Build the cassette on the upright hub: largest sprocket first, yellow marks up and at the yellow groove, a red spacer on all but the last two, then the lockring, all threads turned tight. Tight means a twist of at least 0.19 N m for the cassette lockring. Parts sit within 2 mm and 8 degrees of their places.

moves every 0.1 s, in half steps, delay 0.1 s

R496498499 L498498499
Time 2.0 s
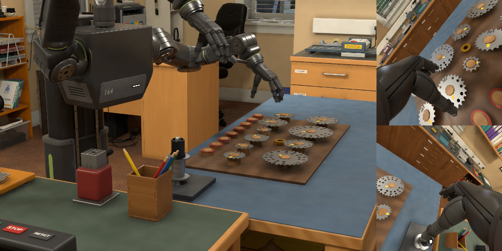C515 R515559635500600500577500437081t513490603i518589604m503590605r489590602l476588586e428506618 L566610744500600500423500564081t513510603i518411604m503410605r489410602l476412586e501587812

L498480499
L496450499
L496418499
L496394501e535468495
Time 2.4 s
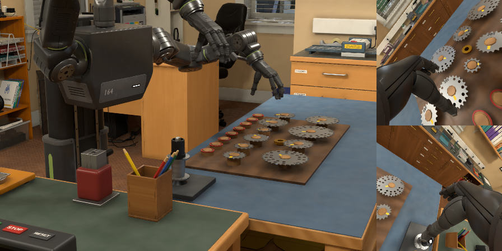C515 R515559635500600500577500437081t513490603i518589604m503590605r489590602l476588586e428506617 L566604744500600500423500564081t513510603i518411604m503410605r489410602l476412586e503586812

L498384501e535438499
L496384501e528418505
L497400497e521416506
L495428495e516442502
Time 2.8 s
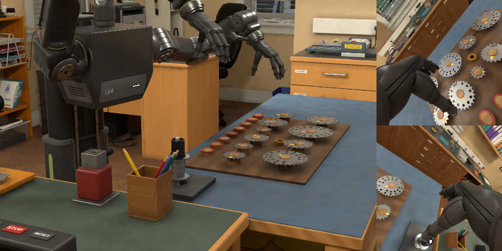C515 R515559635500600500577500437081t513490603i518589604m503590605r489590602l476588586e428506617 L566587744500600500423500563081t513510603i518411604m503410605r489410602l476412586e508576812

L497458495e508466502
hold
L498492499498500499500
hold
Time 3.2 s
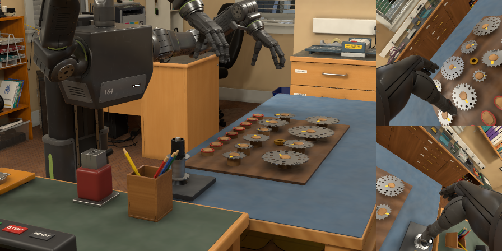C515 R515559635500600500577500436081t513490603i518589604m503590605r489590602l476588586e428506617 L566582743500600500423500564081t513510603i518411604m503410605r489410602l476412586e509572812

hold
hold
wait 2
L494498500
R494498500
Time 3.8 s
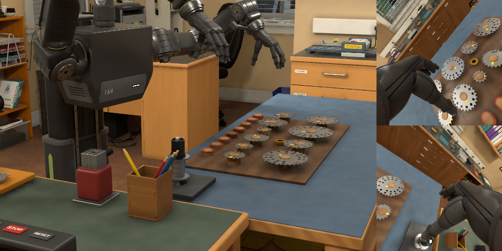C515 R515559635500600500577500437081t513490603i518589604m503590605r489590602l476588586e428506617 L566582743500600499423500563081t513510603i518411604m503410605r489410602l476412586e509571812

hold
L496498499
hold
hold
hold
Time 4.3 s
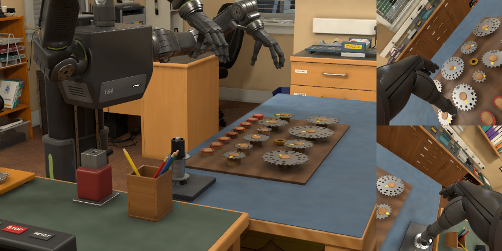C515 R515559635500600500577500437081t513490603i518589604m503590605r489590602l476588586e428506617 L566582743500600499423500563081t513510603i518411604m503410605r489410602l476412586e509572812

hold
L499500498498502499500
L499502496496504501500
L500504492494504500500e505514495
L503506488489506501500e505522495
L504508485487508503500e505526495
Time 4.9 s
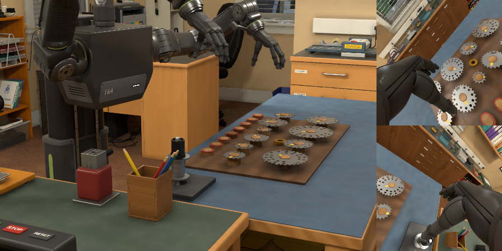C515 R515559635500600500577500437081t513490603i518589604m503590605r489590602l476588586e428506617 L566582743499600497424502565081t513510603i518411604m503410605r489410602l476412586e509573812

L505510481482510504500e509528490
L509512475481512503500e509532490
L510514470479512502500e512536487
L511514461474514503500e515538483
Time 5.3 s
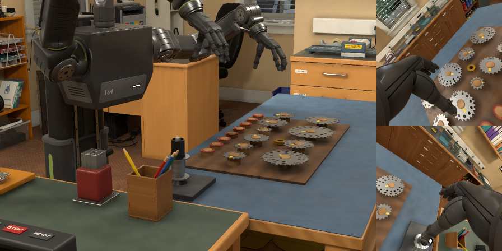C515 R515559635500600500577500437081t513490603i518589604m503590605r489590602l476588586e428506617 L568584740497599489427505568081t513510603i518411604m503410605r489410602l476412586e510577811

L512514456472516503500e518542480
L514512448470520502500e523542475
L515510438469522500500e526544472
L515506429467522499500e532544465
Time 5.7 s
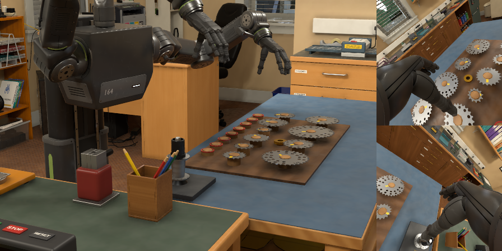C515 R515559635500600500577500437081t513490603i518589604m503590605r489590602l476588586e428506617 L570587731493596474434515574081t513510603i518411604m503410605r489410602l476412586e514584807

L514502419465524499500e536544460
L514498411464526496500e542540453
L512492402464526494500e545536448
L511486393465526492500e551530441
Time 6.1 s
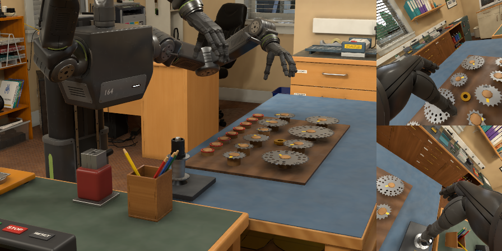C515 R515559635500600500577500436081t513490603i518589604m503590605r489590602l476588586e428506617 L573587720489591460443528577081t513510603i518411604m503410605r489410602l476412586e518589802

L508480386467528491500e554524438
L505472381468528489500
L502466378470526488500e561504429
L501462376473526486500e561494428
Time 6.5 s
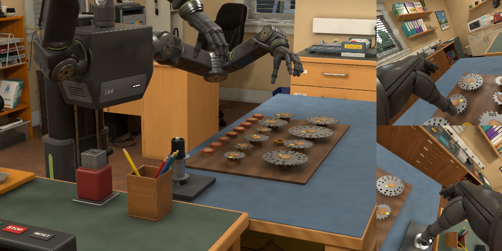C515 R515559635500600500577500436081t513490603i518589604m503590605r489590602l476588586e428506617 L575584700485582445458545579081t513510603i518411604m503410605r489410602l476412586e529592790

L497464375476524487500e560486425
L492474371481522495500e559480421
L487492366488522507500e557476412
L478514361496522522500e555474403
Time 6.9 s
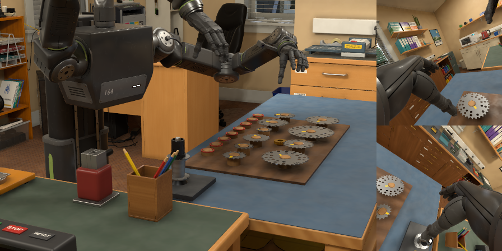C515 R515559635500600500577500436081t513490603i518589604m503590605r489590602l476588586e428506618 L574580682481577438470555578081t513510603i518411604m503410605r489410602l476412586e537591781

L469532357508520531500e554466394
L460546357517520536500e549460389
L456550364526518534500e544450385
L458548374534514528500e535440387
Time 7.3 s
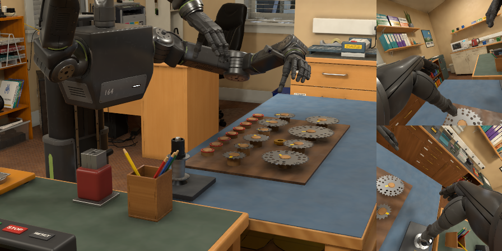C515 R515559635500600500577500436081t513490603i518589604m503590605r489590602l476588586e428506618 L570584660463573443473550582081t513510603i518411604m503410605r489410602l476412586e545586765

L465542391538508521500e530424390
L477536409541502511500e521416400
L493528428543496503500e512410410
Re502500501 L509518444540492496500e504404416
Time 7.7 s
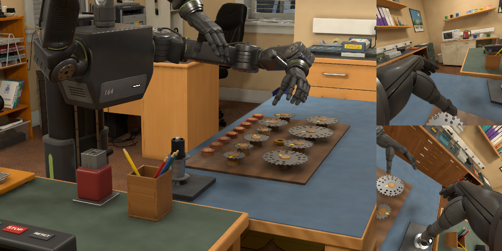C515 R515559635500600500577500436081t513490603i518589604m503590605r489590602l476588586e428506618 L564591642449576461473529592081t513510603i518411604m503410605r489410602l476412586e550576748

L523506461540488490500e498404423
L538494475535484485500e491400435
L549480486532480482500e484402444
L559468497529476479500e480406453
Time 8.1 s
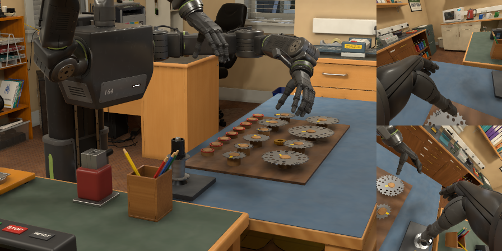C515 R515559635500600500577500436081t513490603i518589604m503590605r489590602l476588586e428505618 L567594635452585476469510595081t513510603i518411604m503410605r489410602l476412586e551561736

L562456507525476478500e478416461
L561450512521476477500e478426467
L558448516516478478500e478436473
L552448516514480479500e480446476
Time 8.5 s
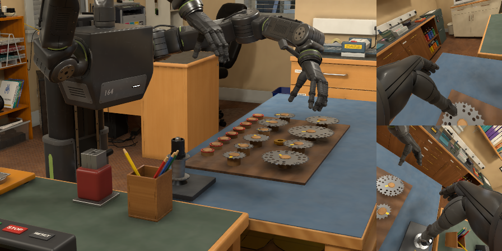C515 R515559635500600500577500437081t513490603i518589604m503590605r489590602l476588586e428506618 L578588635466593484457500590081t513510603i518411604m503410605r489410602l476412586e547544729

L545452516509484482500e481454480
L534458513508486486500e483464485
L524466511505490489500e487474488
L514476508
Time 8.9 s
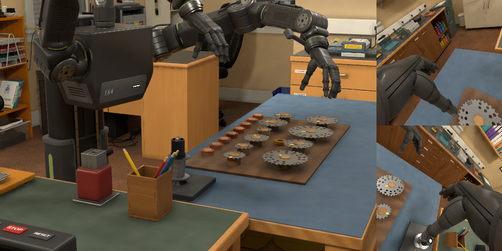C515 R515559635500600500577500437081t513490603i518589604m503590605r489590602l476588586e428506618 L586581638476596486449499586081t513510603i518411604m503410605r489410602l476412586e544538727

hold
L501494502501498496500
L498498501
hold
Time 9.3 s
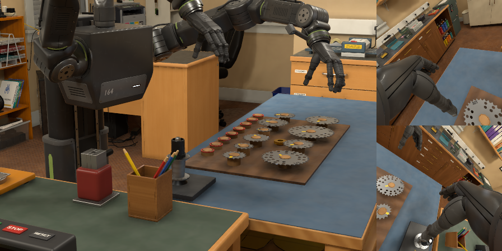C515 R515559635500600500577500437081t513490603i518589604m503590605r489590602l476588586e428506618 L588579638478597487447500585081t513510603i518411604m503410605r489410602l476412586e544537726

L496498501500500500500
hold
hold
R498502506507502498500
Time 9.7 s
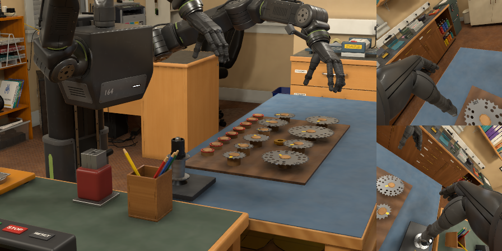C515 R515559635500600500577500437081t513490603i518589604m503590605r489590602l476588586e428506618 L588579638479597487447500585081t513510603i518411604m503410605r489410602l476412586e544536727

R503506519520508495500
R508510538538516492500e508508494
R516510556561528488500e510508494
R523508575585542486500e510510492
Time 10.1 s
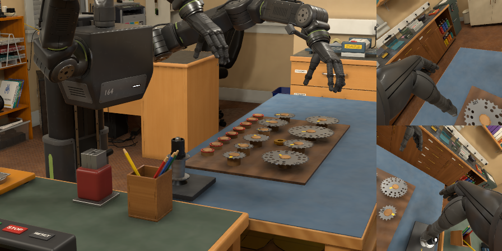C515 R516560638502600509575504434081t513490603i518589604m503590605r489590602l476588586e428506617 L588579638479597487447500585081t513510603i518411604m503410605r489410602l476412586e544536727

R533498592608556484500e511514489
R543482601630572486500e514516485
R556458600652588492500e515520483
R568434585670604501500e517522482
